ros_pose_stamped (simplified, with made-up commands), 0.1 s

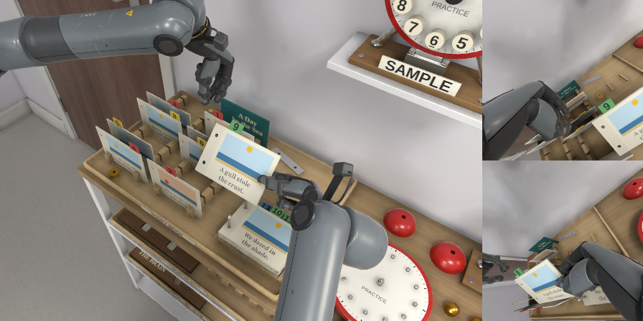R 609 -97 185, -17 97 -19, 77 1 -64, 0, tips 16 41 123, 24 55 125, 6 54 124, -13 42 57. L 655 95 248, -29 -3 -96, -95 -11 29, 13, tips 17 -32 123, 25 -62 125, 6 -61 124, -13 -41 64. Base. Camera 252 -340 727, 50 43 -75, 67 -74 2
right_pose: {position: {x: 0.6085, y: -0.0974, z: 0.1850}, orientation: {x: -0.669, y: -0.381, z: -0.214, w: 0.601}}
right_gripper: {position: 0.0000}
right_thumb: {thumb_x: 0.0163, thumb_y: 0.0410, thumb_z: 0.1228}
right_index: {index_x: 0.0242, index_y: 0.0548, index_z: 0.1246}
right_middle: {middle_x: 0.0056, middle_y: 0.0537, middle_z: 0.1238}
right_ring: {ring_x: -0.0135, ring_y: 0.0420, ring_z: 0.0571}
left_pose: {position: {x: 0.6548, y: 0.0947, z: 0.2475}, orientation: {x: 0.739, y: -0.657, z: -0.098, w: 0.108}}
left_gripper: {position: 0.0127}
left_thumb: {thumb_x: 0.0165, thumb_y: -0.0322, thumb_z: 0.1233}
left_index: {index_x: 0.0248, index_y: -0.0616, index_z: 0.1251}
left_middle: {middle_x: 0.0056, middle_y: -0.0612, middle_z: 0.1244}
left_ring: {ring_x: -0.0132, ring_y: -0.0408, ring_z: 0.0639}
base: {forward: 0.0000, left: 0.0000, turn_left: 0.000}

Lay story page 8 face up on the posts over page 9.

right_pose: {position: {x: 0.6057, y: -0.1153, z: 0.1799}, orientation: {x: -0.696, y: -0.339, z: -0.161, w: 0.612}}
right_gripper: {position: 0.0001}
right_thumb: {thumb_x: 0.0214, thumb_y: 0.0717, thumb_z: 0.1072}
right_index: {index_x: 0.0232, index_y: 0.0371, index_z: 0.1167}
right_middle: {middle_x: 0.0056, middle_y: 0.0399, middle_z: 0.1162}
right_ring: {ring_x: -0.0132, ring_y: 0.0413, ring_z: 0.0575}
left_pose: {position: {x: 0.6527, y: 0.1382, z: 0.2257}, orientation: {x: 0.745, y: -0.662, z: -0.051, w: 0.056}}
left_gripper: {position: 0.0129}
left_thumb: {thumb_x: 0.0166, thumb_y: -0.0317, thumb_z: 0.1234}
left_index: {index_x: 0.0253, index_y: -0.0617, index_z: 0.1252}
left_middle: {middle_x: 0.0056, middle_y: -0.0610, middle_z: 0.1244}
left_ring: {ring_x: -0.0133, ring_y: -0.0406, ring_z: 0.0658}
